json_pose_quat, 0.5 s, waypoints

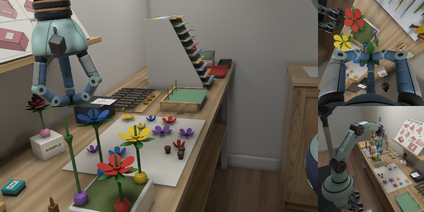R 517 271 1065, -3 1 -100, 99 12 -2, 9, tips 0 -13 132, 10 5 131, -11 6 133. Base. Camera 191 677 1236, 34 -87 -36, -94 -33 -7
{"arm": {"position": [0.517, 0.271, 1.065], "rotation": [0.014, -0.662, -0.749, 0.004], "gripper": 0.009, "thumb": [0.000, -0.013, 0.132], "index": [0.010, 0.005, 0.131], "middle": [-0.011, 0.006, 0.133]}, "base": [0.000, 0.000, 0.000]}

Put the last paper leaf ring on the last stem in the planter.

{"arm": {"position": [0.519, 0.291, 1.060], "rotation": [-0.046, -0.662, -0.748, 0.032], "gripper": 0.005, "thumb": [0.000, -0.011, 0.131], "index": [0.009, 0.004, 0.131], "middle": [-0.009, 0.005, 0.131]}}
